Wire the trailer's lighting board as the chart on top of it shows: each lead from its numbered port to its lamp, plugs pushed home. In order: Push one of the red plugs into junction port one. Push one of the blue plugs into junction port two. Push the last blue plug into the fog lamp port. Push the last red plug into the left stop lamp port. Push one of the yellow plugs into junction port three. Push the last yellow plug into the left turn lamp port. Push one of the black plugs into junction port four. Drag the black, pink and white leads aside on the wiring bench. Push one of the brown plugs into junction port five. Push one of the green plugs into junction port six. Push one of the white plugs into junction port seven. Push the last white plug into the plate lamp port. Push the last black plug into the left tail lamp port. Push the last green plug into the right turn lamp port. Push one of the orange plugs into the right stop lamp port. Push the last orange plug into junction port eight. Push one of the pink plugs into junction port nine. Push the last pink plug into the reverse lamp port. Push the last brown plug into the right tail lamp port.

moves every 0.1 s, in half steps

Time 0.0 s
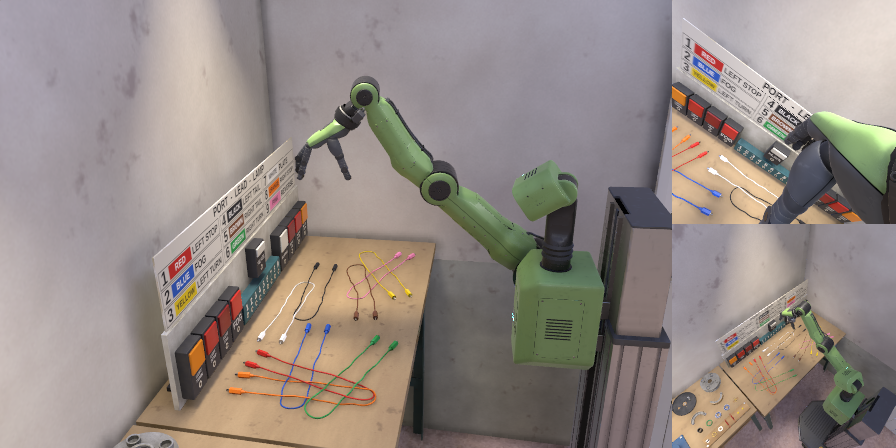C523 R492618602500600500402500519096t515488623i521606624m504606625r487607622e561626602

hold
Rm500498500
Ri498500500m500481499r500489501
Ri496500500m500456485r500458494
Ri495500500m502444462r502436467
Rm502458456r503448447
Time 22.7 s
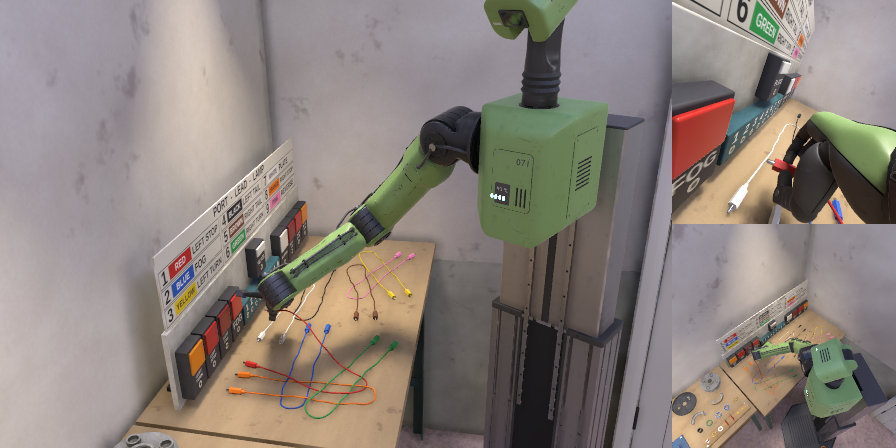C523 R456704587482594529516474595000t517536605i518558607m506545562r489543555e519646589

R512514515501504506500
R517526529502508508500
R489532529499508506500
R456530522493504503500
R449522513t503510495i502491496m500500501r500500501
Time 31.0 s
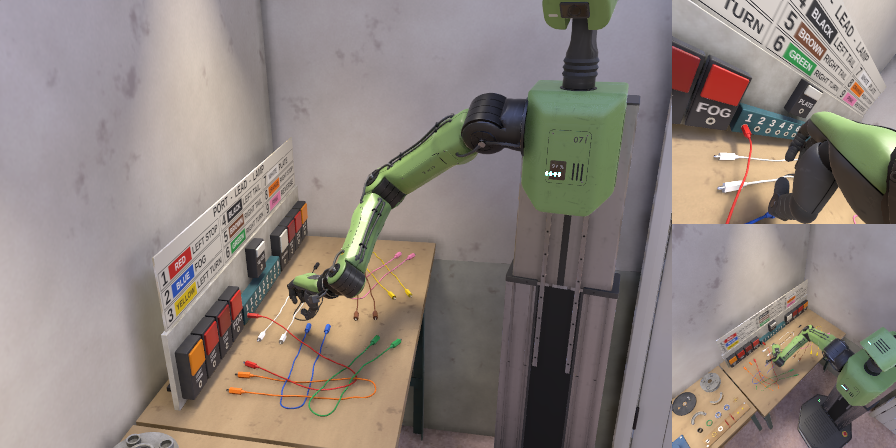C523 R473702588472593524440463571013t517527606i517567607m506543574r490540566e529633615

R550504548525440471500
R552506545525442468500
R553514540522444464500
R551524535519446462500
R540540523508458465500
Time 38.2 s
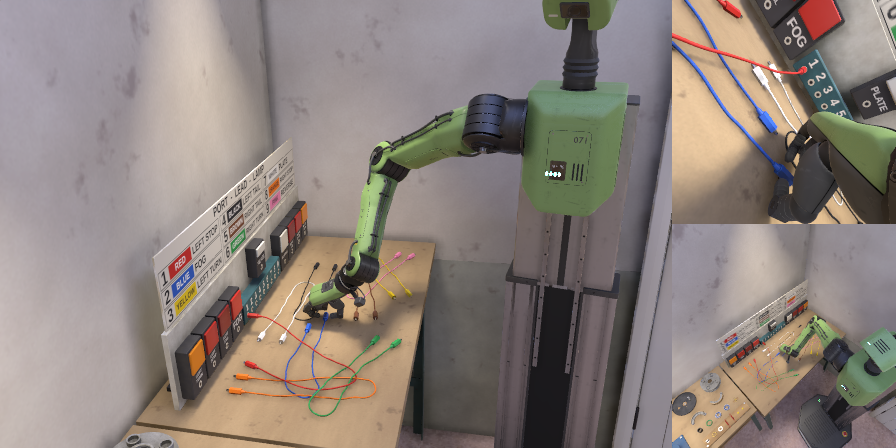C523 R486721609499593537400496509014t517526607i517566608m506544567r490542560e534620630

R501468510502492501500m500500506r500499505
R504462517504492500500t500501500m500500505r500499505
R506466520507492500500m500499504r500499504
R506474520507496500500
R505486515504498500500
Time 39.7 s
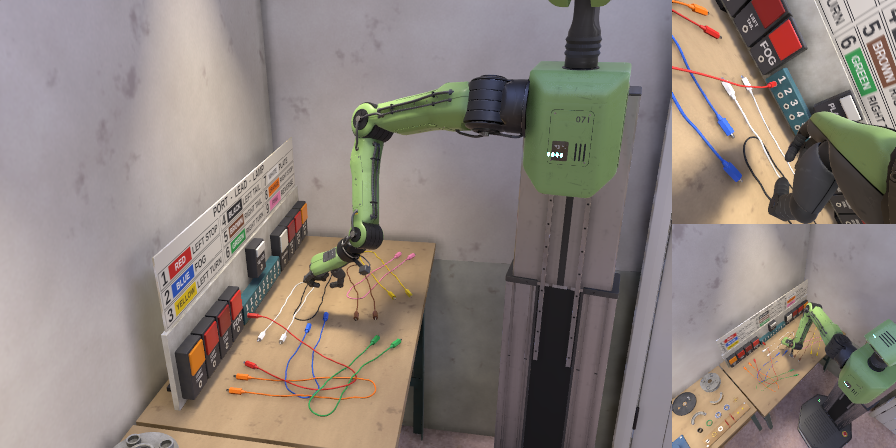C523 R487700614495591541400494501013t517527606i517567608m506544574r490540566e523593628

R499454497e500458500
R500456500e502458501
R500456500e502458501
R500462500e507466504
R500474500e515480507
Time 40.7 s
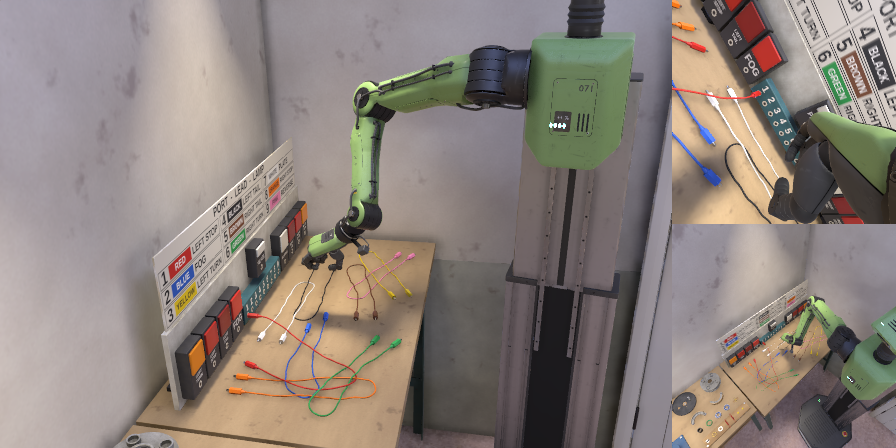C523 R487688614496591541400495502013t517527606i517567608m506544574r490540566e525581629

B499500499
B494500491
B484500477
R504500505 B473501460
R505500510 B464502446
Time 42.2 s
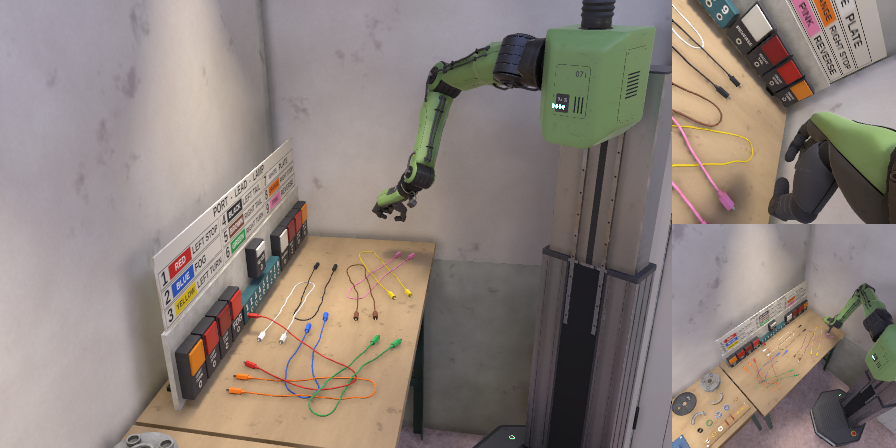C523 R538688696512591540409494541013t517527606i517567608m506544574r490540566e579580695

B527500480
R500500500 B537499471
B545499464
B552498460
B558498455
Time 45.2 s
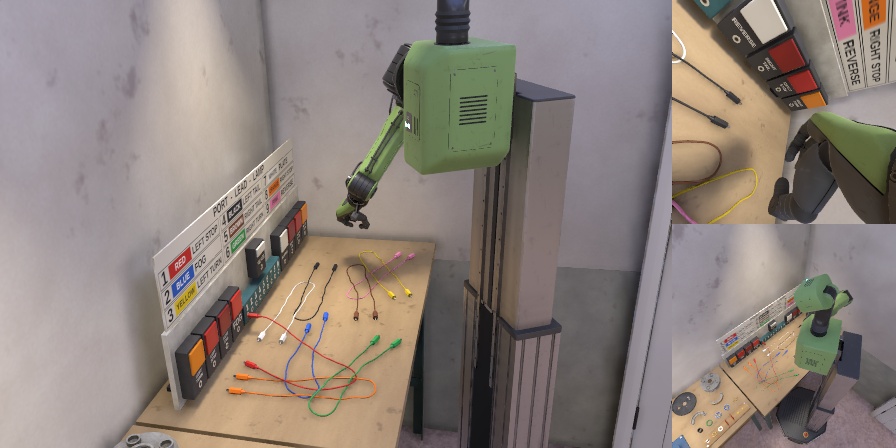C523 R511690687540582541418511557013t517527606i517567608m506544574r490540566e555587672

R467512463502450463500
R468512464503450464500
R468512464503450464500
R468514464503448464500
R470514462503448464500
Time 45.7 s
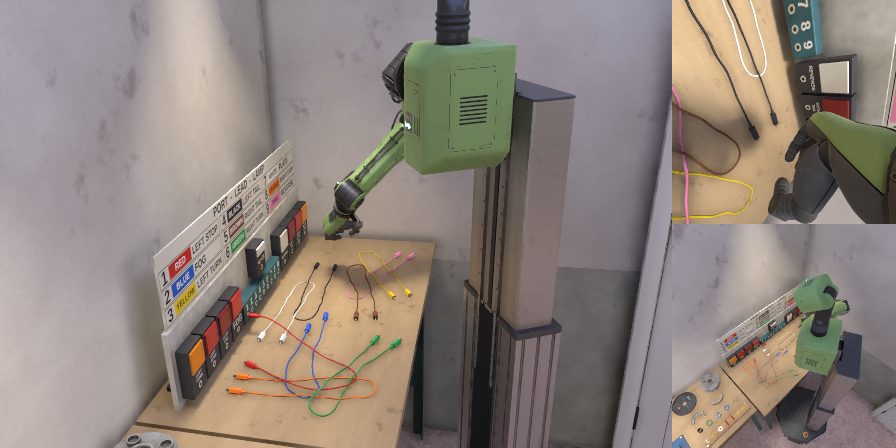C523 R502693678540566563410541515013t517527606i517567608m506544574r490540566e557600665

R470512462505448465500
R471512463505448465500
R472514461505448465500
R473514460506446464500
R473514460506446464500
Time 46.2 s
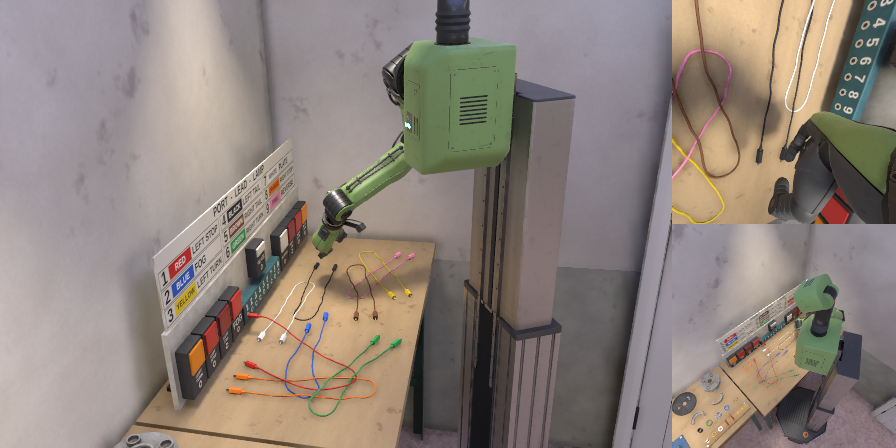C523 R494696668523551583431569477013t517527606i517567608m506544574r490540566e557614655

R473514460506446464500
R475514461507446462500
R475514461507446459500
R476514459505446458500
R475514456503446457500
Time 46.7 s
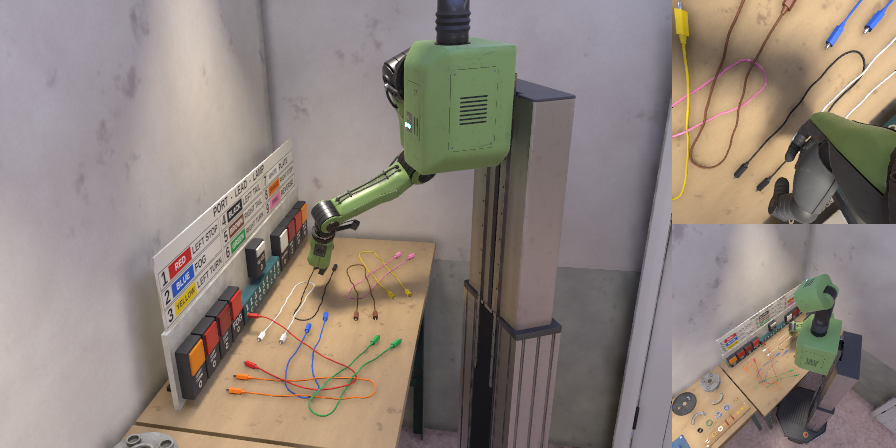C523 R486700658495543590479588457013t517527606i517567608m506544574r490540566e554626643

R477516455503446454500
R479516454500446451500
R481516451498448447500
R482514449496452443500
R486514444491456440500
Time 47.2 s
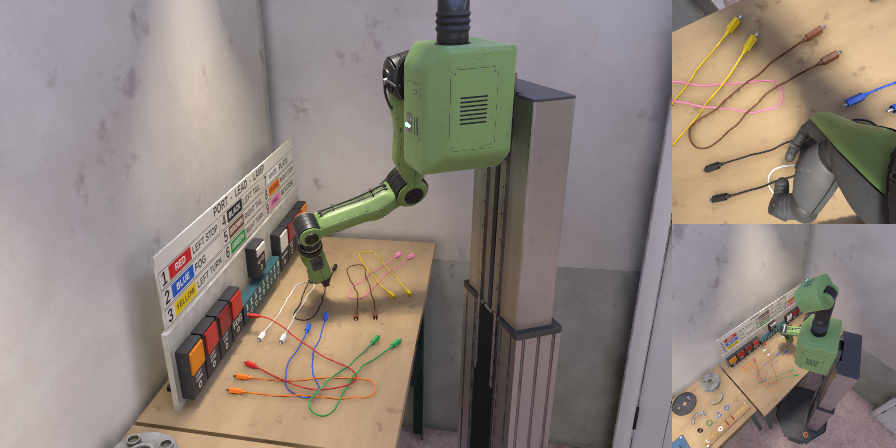C523 R480704644477552582544581461013t517527606i517567608m506544574r490540566e544635628

R489516441487460438500
R494516437483464437500
R498516432478466437500
R505518425473468438500
R509520418468468442500
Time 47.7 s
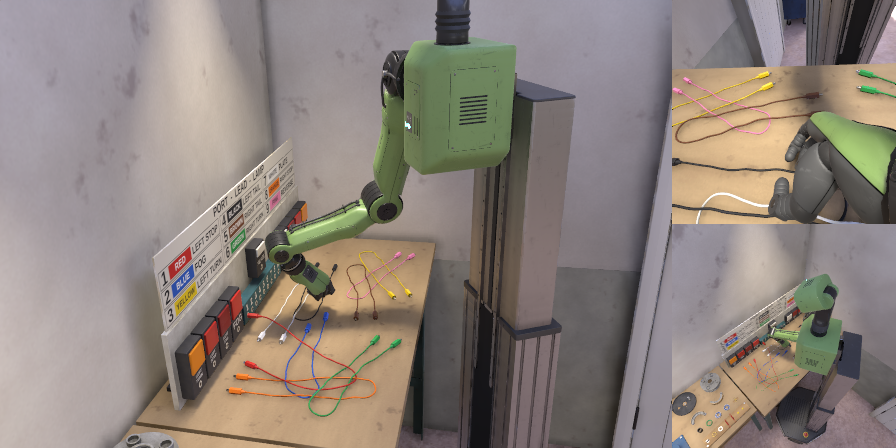C523 R480710624491579561591532472013t517527606i517567608m506544574r490540566e527640610

R515522415465470447500
R519522413465472454500
R522520419471480470500
R522518431479488484500
R519508455487492494500
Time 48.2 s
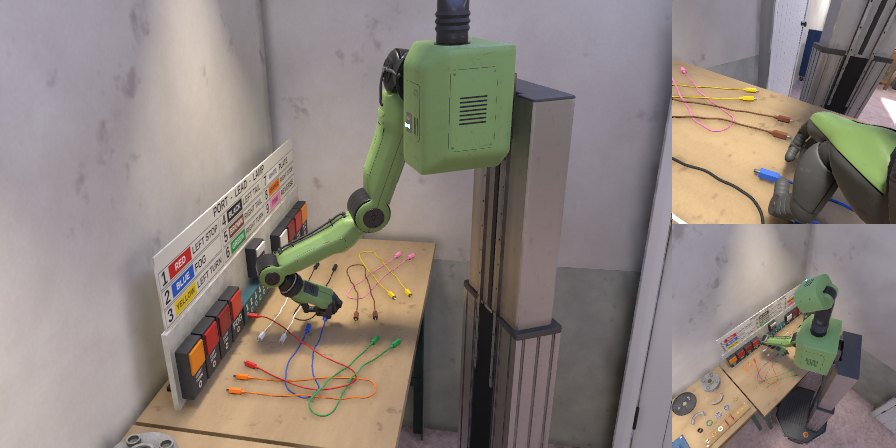C523 R486716603507592538599497488013t517527606i517567608m506544574r490540566e518639596

R511498479494496499500
R505496492
hold
hold
hold
hold
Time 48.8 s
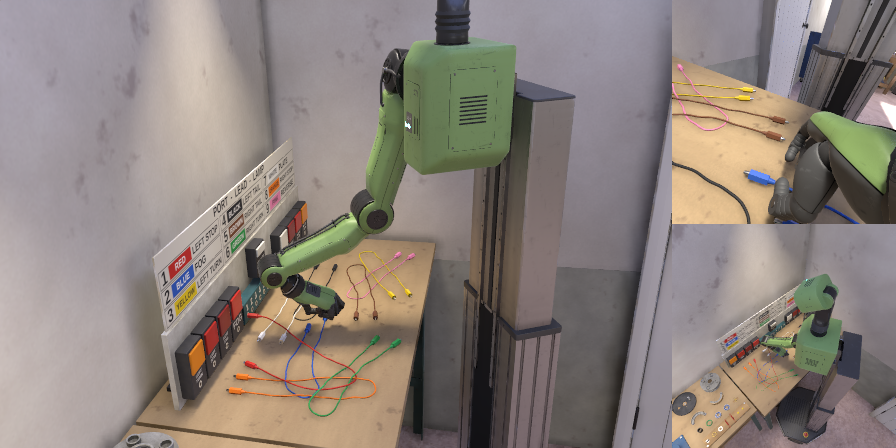C523 R487715601507593537599497489013t517527606i517567608m506544574r490540566e520640595

R500504507500498500500
R499508516498496499500
R500512523497494501500
R498516525497494501500
R501520524498494499500
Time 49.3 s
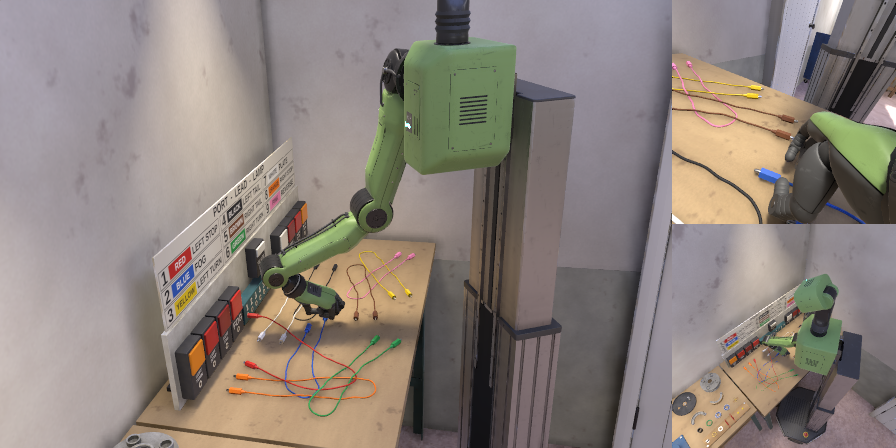C523 R487718606506593536600497493013t517527606i517567608m506544574r490540566e519640597

R501520517
R500520507499498502500
R499520502499500502500
R501516498
R499510497
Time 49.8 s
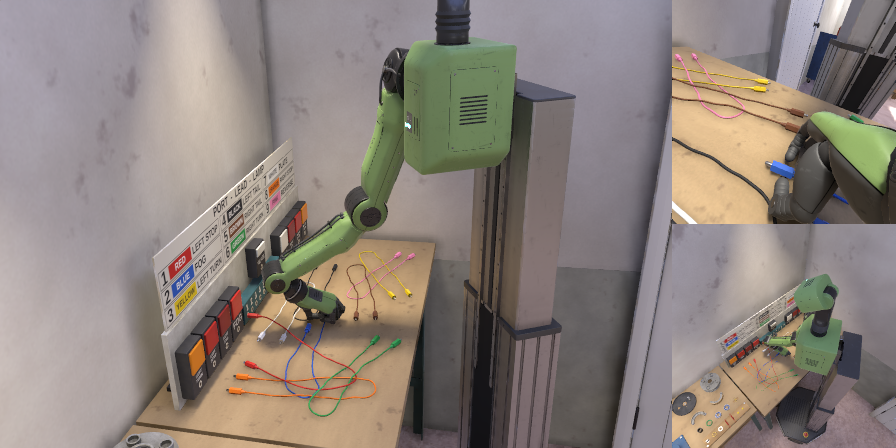C523 R487723608505594535600497494013t517527606i517567608m506544574r490540566e516639597

hold
R500502500
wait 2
Rt500505500i500495500
R502504501
Ri500495500
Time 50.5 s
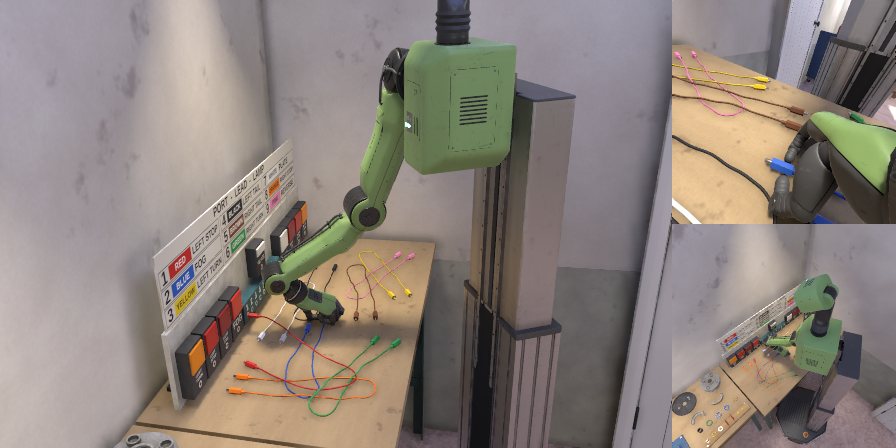C523 R487724608505594534600497494008t518530606i518563608m506544574r490540566e515638597

Ri501495500
Ri501495500
Rt500502501i501495500
Rt499503501i500495500
R504502500t500501501i500499500
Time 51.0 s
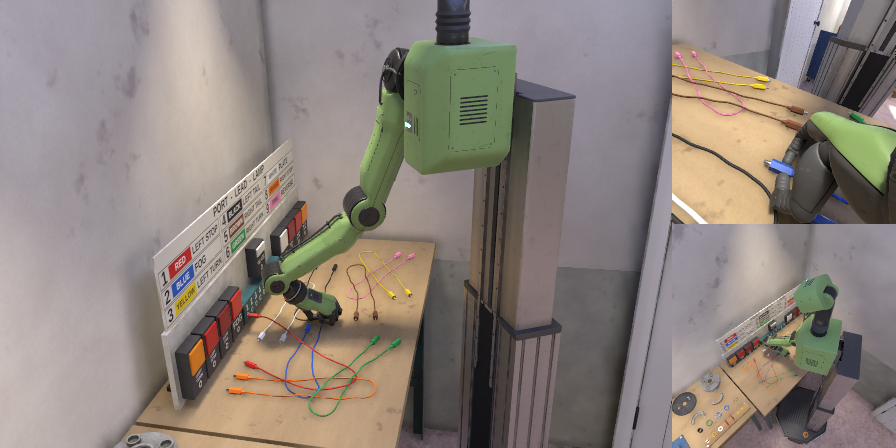C523 R487724608505594534600497494003t518532606i519557608m506544574r490540566e515638597

R504496500t500502499i501497498m500500499
R504490500t500505497i501495496m500500497r500500497
R502478501503500499500t500506497i501494496
R499470502507506500500t500502499i500496498m500500497r500500497
R499466502518518497500t500501500i501497499m500500497r500500497
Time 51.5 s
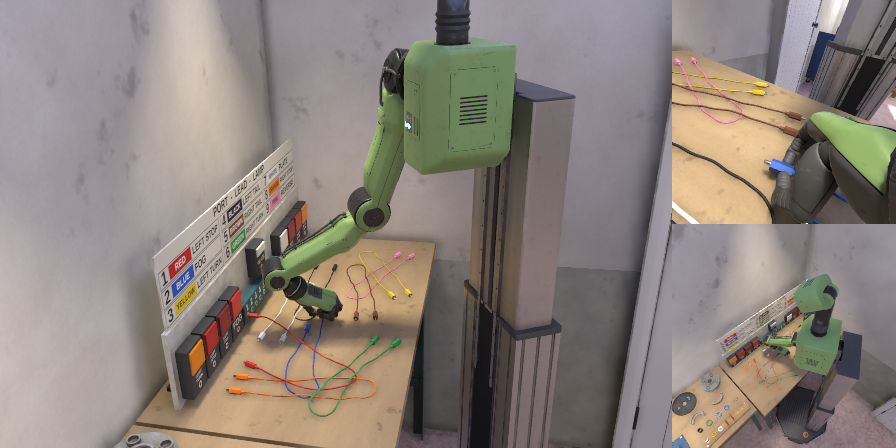C523 R487720608506593537600497492001t518534606i519557607m507544571r490540563e518639598

R499468502527530498500t500501499m500500497
R498474499529530499500m500500497r500500497
R498480499524524499500i500497498m500500497r500501498
R498488499514514497500
hold
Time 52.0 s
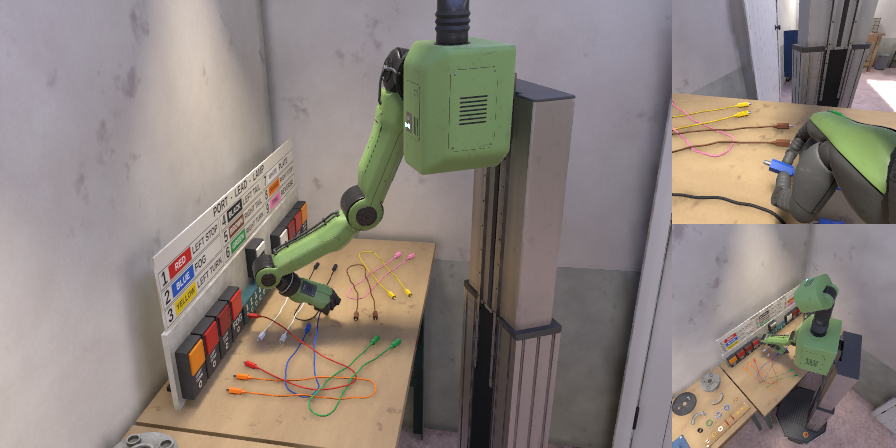C523 R487713609517583553595499470001t518534606i519557608m507544567r490541559e513638596

hold
hold
R482494505507506519500t500503498i501494497m500501499r500501499
R461486513513512539500t501507497i502491495
R448476519516518553500m500501498r500501498
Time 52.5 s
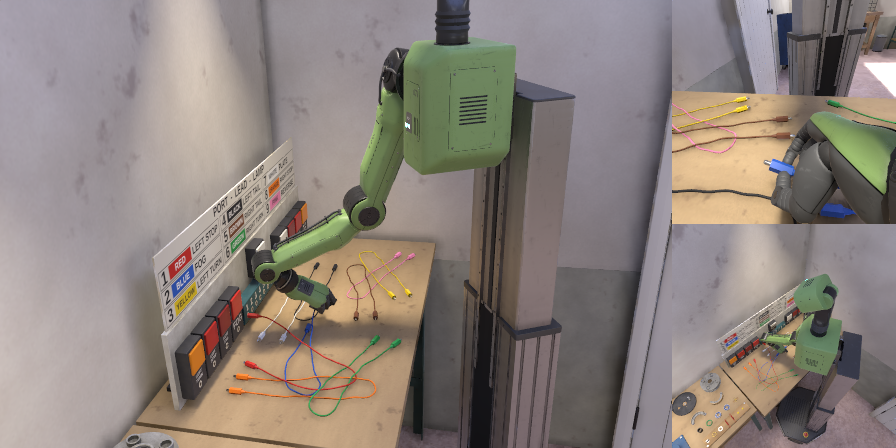C523 R483711610508582557593514466001t518534606i519557608m507544566r490542558e516639598

R440468521516522564500t501507496i502491495m500500498
R438466516512524571500t501509495i502490494m500500498r500501498
R443464512508526571500t501511494i502488493
R450462509503530570500t501513493i501486491
R452462505497532569500t502515492i502485490
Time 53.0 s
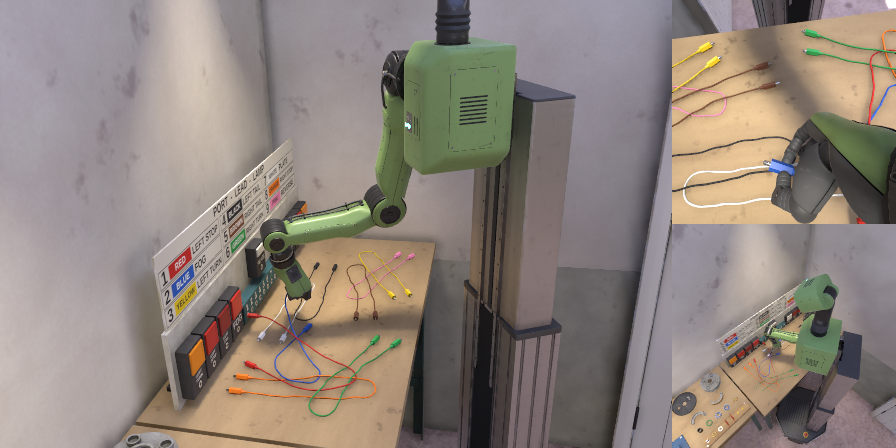C523 R465702614474569567554568451001t518535606i519556607m507545563r490543556e530641607

R458462500493536564500t502517490i503483489
R464462497486544560500t503519488i504482487
R472464492481552552500
R477468488478556543500t503521488i505480487
R483472485474562533500
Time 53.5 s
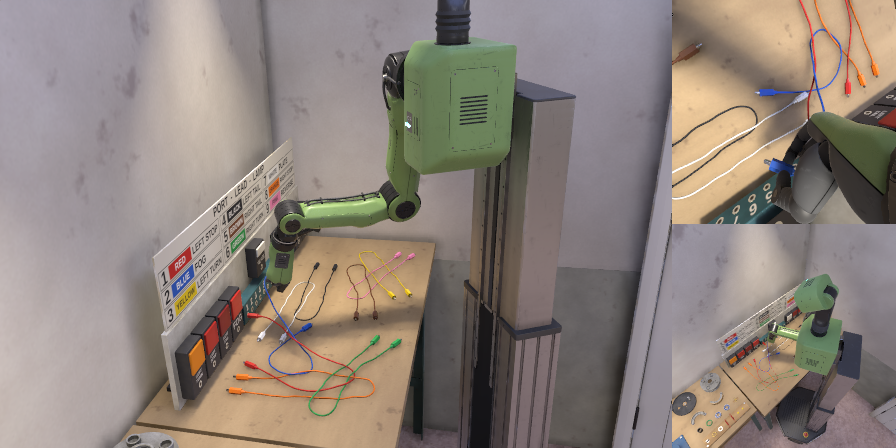C523 R456691613471562573488573433000t518535605i519556607m507545563r490543556e538640614

R489474484474566526500t502519489i504481488m500501499
R492478483473570516500t501516491i503484490r500500499
R497482482475572510500t501511495i502488494m500501498
R503486481475572506500t501510495i502489494m500500499
R506486480478572505500
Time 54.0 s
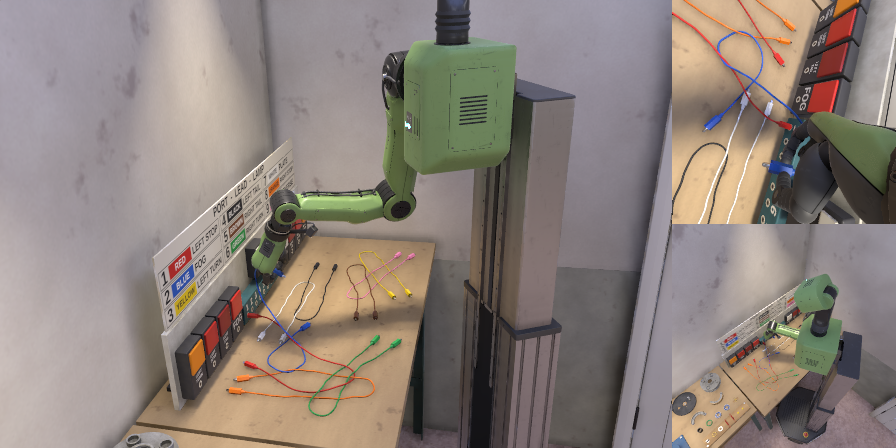C523 R456686608508577563435552445001t517534606i521555608m507546562r490543555e535640614

R507488481479574503500m500499501
R509490482480574502500
R511494483483574501500
R511496483486576500500
R511498486487576501500
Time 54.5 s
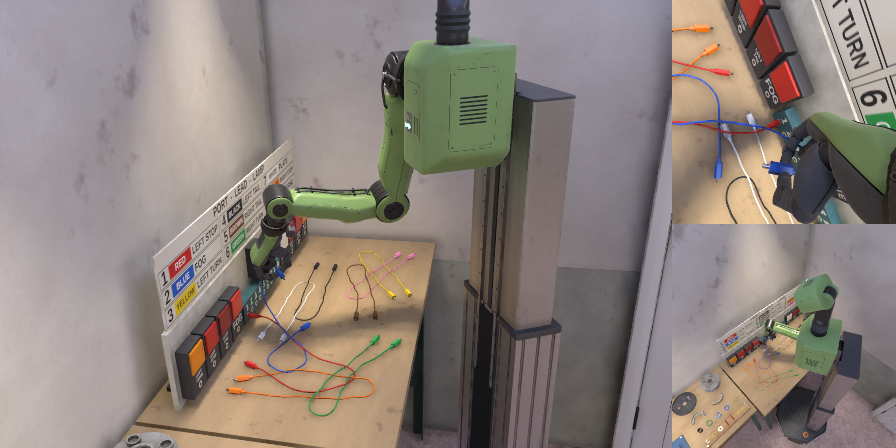C523 R460684602541586531411544494001t517534606i521555608m507545562r490543555e530640612

R511502486489576503500
R512504489491576504500
R510506492491576506500
R508510495494576510500r500500501
R507514497494576513500t502512494i500488493
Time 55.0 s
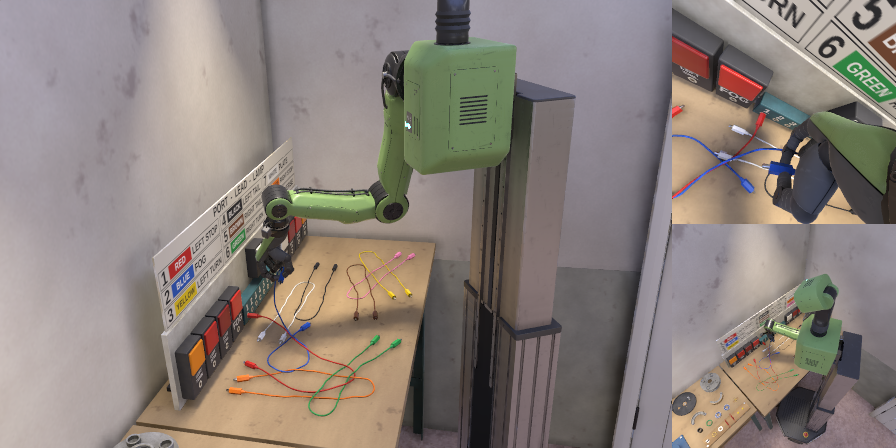C523 R463686597543590490425542552001t517534606i521555608m507545562r490543555e531640612

R506516499492574516500t502514492i500486491
R506520499493574519500t503516491i502484490
R504526500490574520500t504518489i504482488
R501532503489572521500t504520488i504481487
R500540504488572523500t504522486i505479485
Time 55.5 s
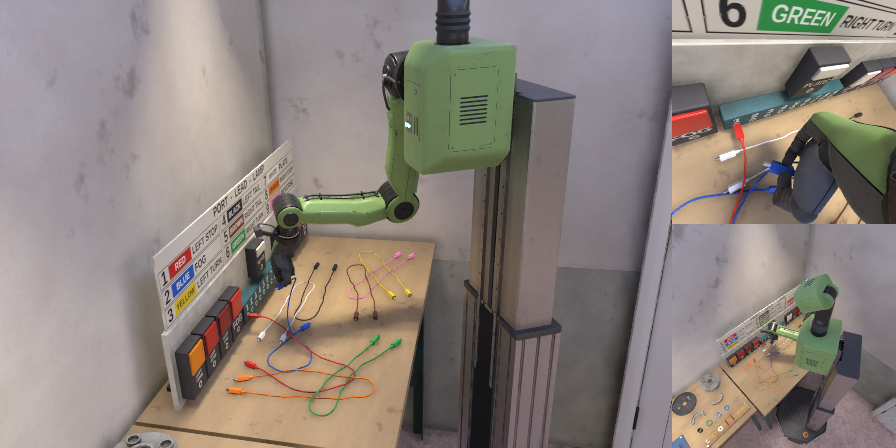C523 R462693596510592463469539587000t517535606i519555608m507545562r490543556e538640613

R499548506485572524500
R493558507484572525500
R486564510482568524500
R472560511484554521500
R461550513490538515500
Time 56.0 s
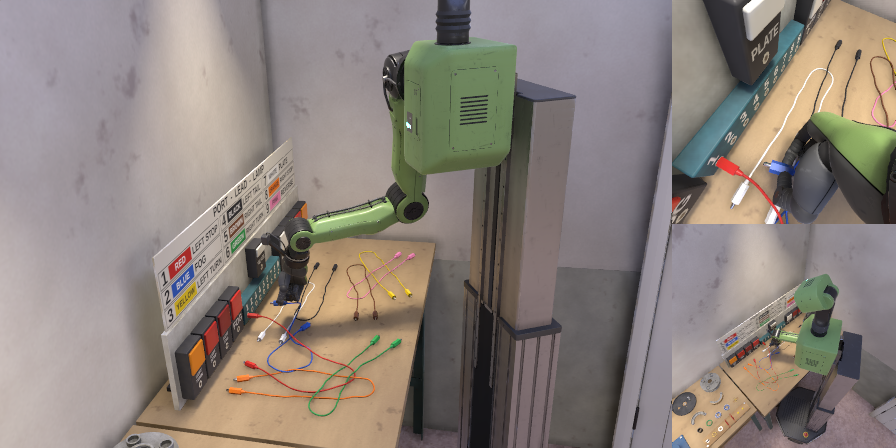C523 R457708598464583457515550585000t517535606i519555608m507545562r490543556e542641612

R459532512496520507500
R466516509
R480506506502500501500
Rt502518490i504482488r500500499
Rt501514493i503486492m500501499
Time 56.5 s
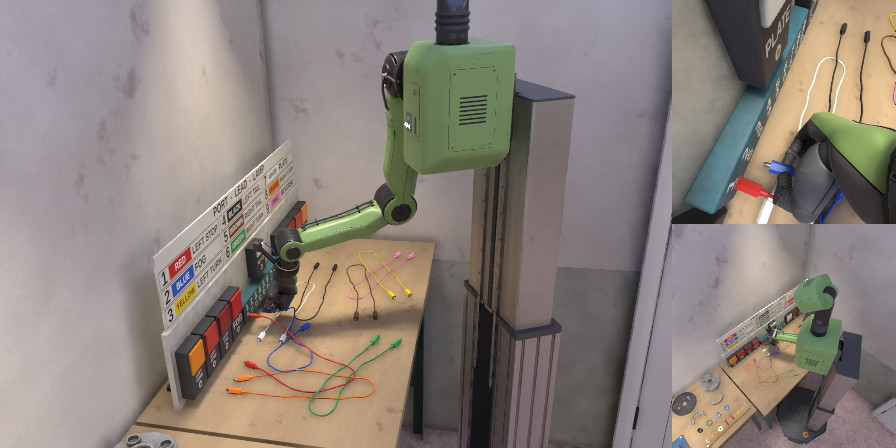C523 R450713600458581459521553582000t516535606i519555608m507545562r490543556e535641610

Rt501510495i502489494
hold
Rt503511494
hold
hold
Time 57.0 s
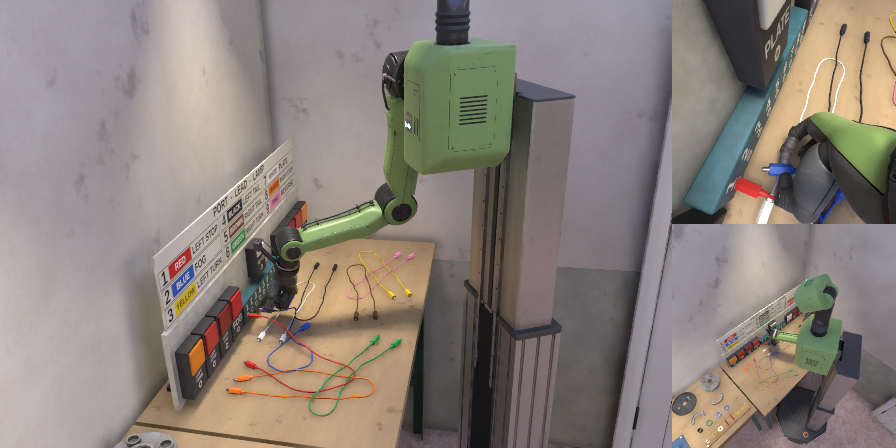C523 R450713600458581459521552583001t515535606i523555609m507546562r490543555e536641610

hold
Rt503509496i498491495m500499501r500500501
Rt503508497i498492496
Rt503507497i498493496
hold
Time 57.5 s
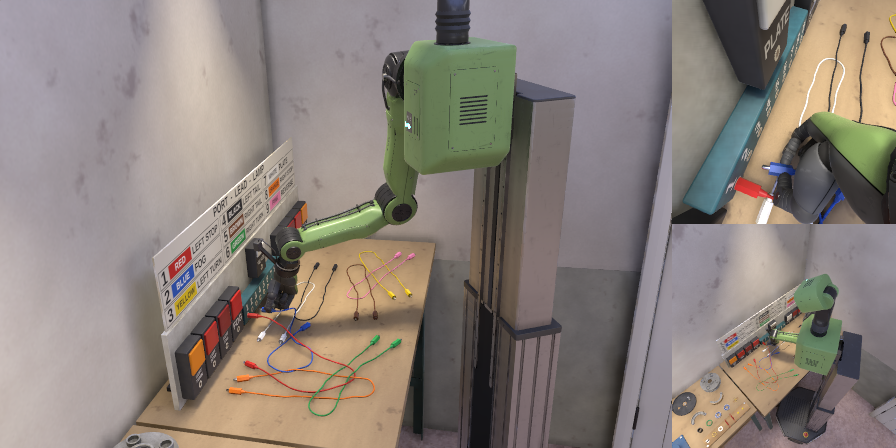C523 R450713600458581459521552583001t516534607i520555609m507545562r490543556e536641610

Rt502507497
Rt502506497
Ri501493496
hold
Rt501506497
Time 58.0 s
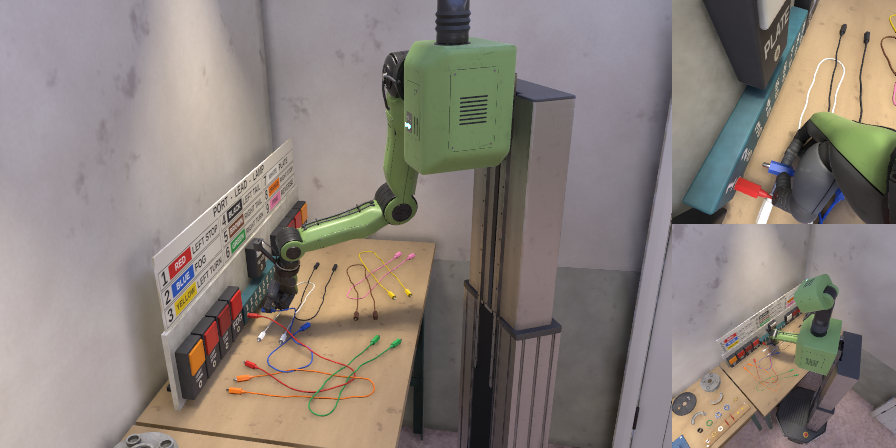C523 R450713600458581459521552583001t517534607i519556609m507545562r490543556e536641610

hold
hold
Rm500500501
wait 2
R492500502500508496500
R483500504500516493500
R481500504
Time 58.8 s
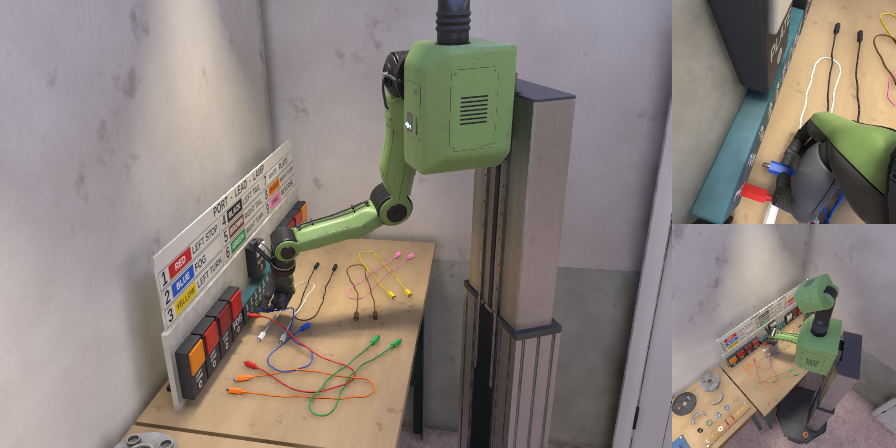C523 R448713600457582462528552581001t517534607i519556609m507545563r490543556e532641609

R483500504502504497500
R486498503501500498500
R489498503
R489498503
R486498500
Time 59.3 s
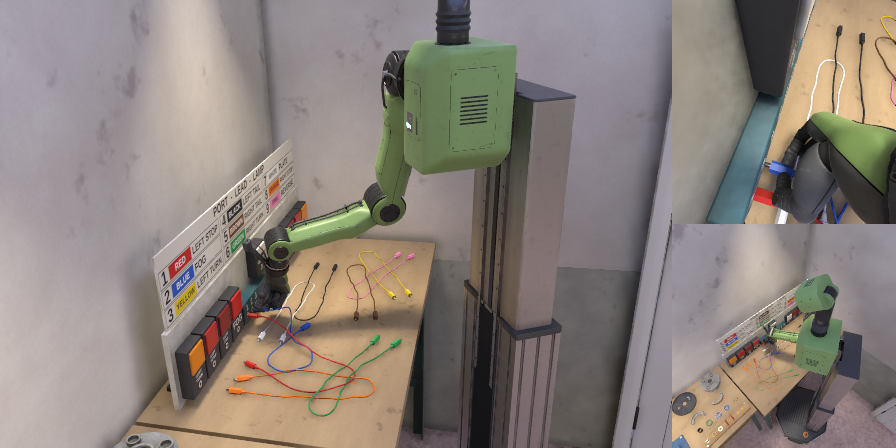C523 R445713601458583463529551581001t517534607i519556609m507545563r490543556e528640608

R483498501
R483498501t501508497i501491495m500500499
R486498500500500500500i502490495
R491500499t502510496i502489494
Rt502511495i502488493
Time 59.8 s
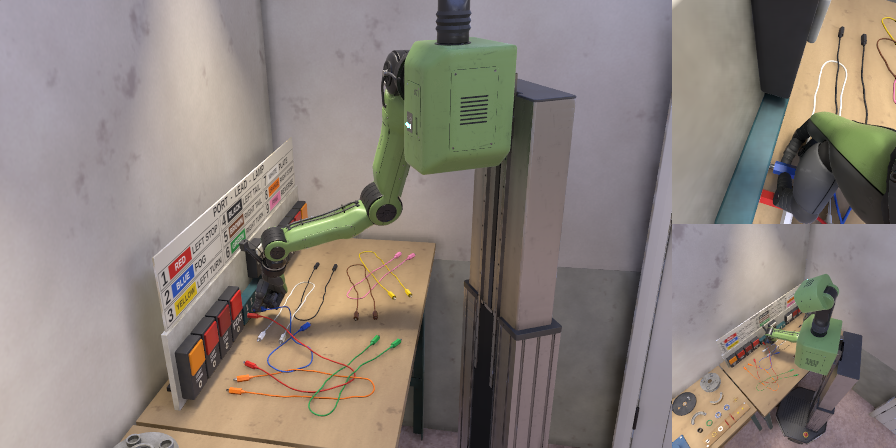C523 R443713602459583463529550581001t516534606i519556609m507545562r490543556e526640608

hold
hold
hold
Rt502510495
hold
R488496497
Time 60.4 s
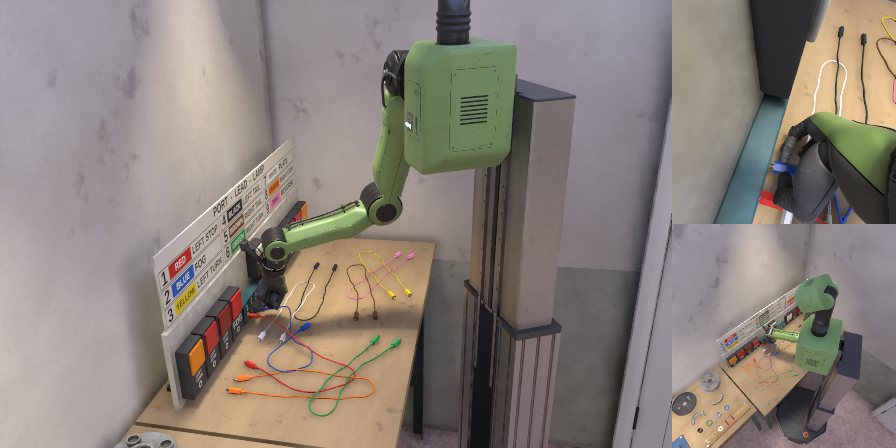C523 R443713602459583463530550581000t516535606i523556609m507545562r490543556e526640608

R485496498
R483496497
R481496497t504510495i498487492
R479494496
R479494496
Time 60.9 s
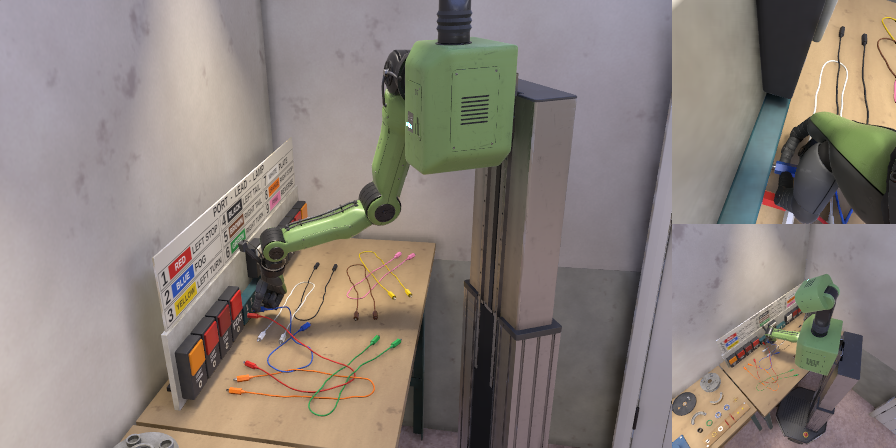C523 R442713602459583463530550581000t515535605i521556609m507545562r490543556e525640608

hold
R481496497
hold
hold
Rt505510496
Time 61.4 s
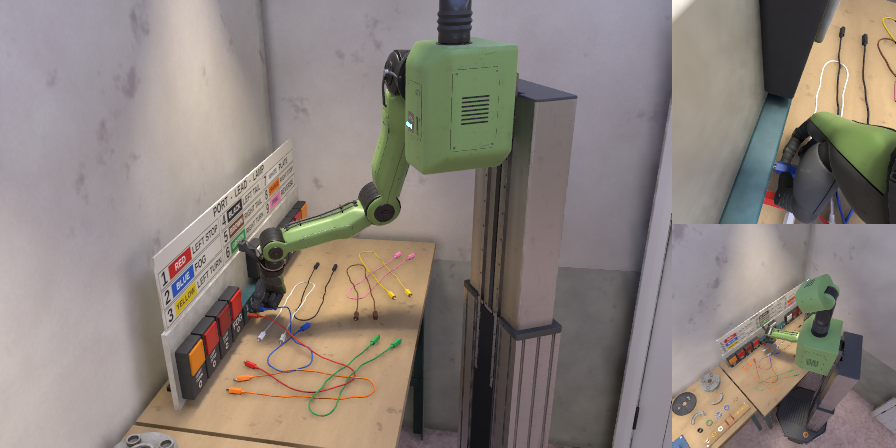C523 R442713602459583463530550581000t515535605i521556609m507545562r490543556e524640608

R479494496
R477494495
hold
R476496497
hold
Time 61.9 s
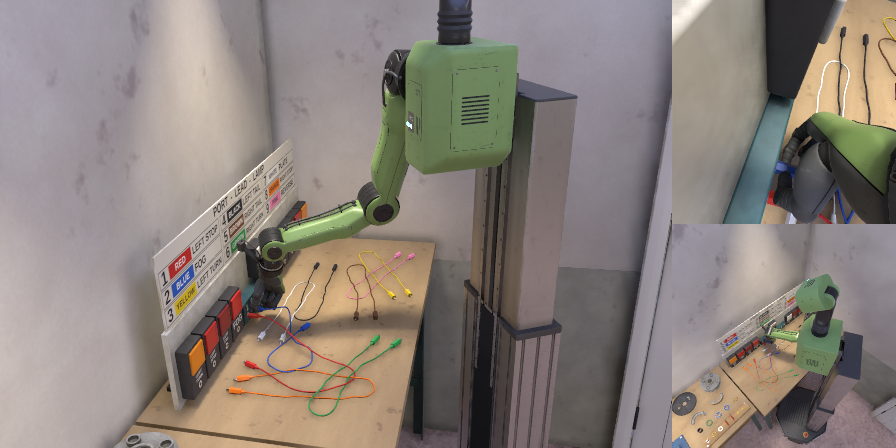C523 R441713602459583463530550581000t516535606i521556609m507545562r490543556e524640607

hold
R484494495
R486494496t503507498i500489494
R492496497t501502499i500496498
R498500499500500500500t500499500i501500500
R501500498t500498500i501501500
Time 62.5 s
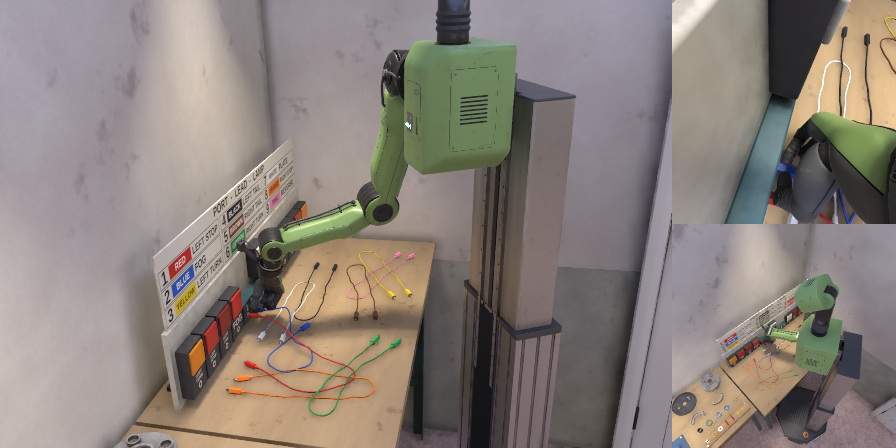C523 R441713602458583463530551581001t516535606i520557609m507545562r490543556e524640608

R503498499t500496500i501503499
R511486505503500499500t500495500i500503499
R526470511t500492501i499510498m500499505r500498504
R543450518506500499500t501496500i498509498m500499506r500499505
R558440524508500498500i498505499m500501507r500499505
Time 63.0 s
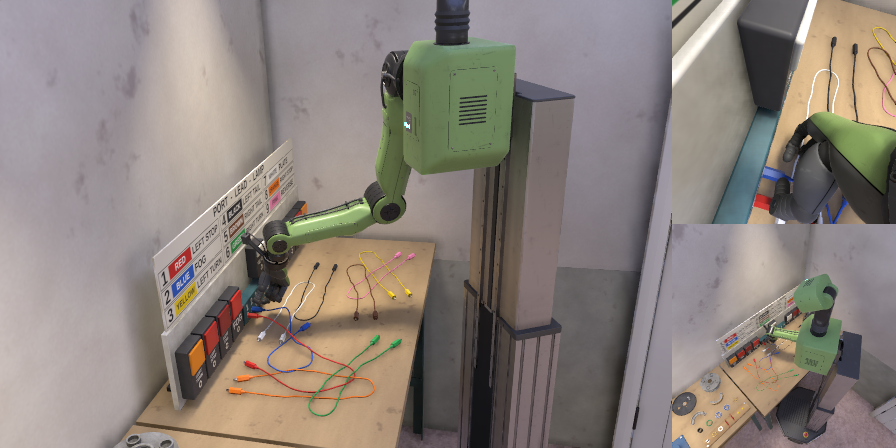C523 R446707604459585466530548582014t516526606i519567608m507544566r490542559e530640611

R571444537512498496500t501501500i498500500m500500506r500499505
R584454550515496495500m500500505r500499505
R589470558517494492500m500499504r500499504
R592486565517492487500r500499502
R591496566518490486500
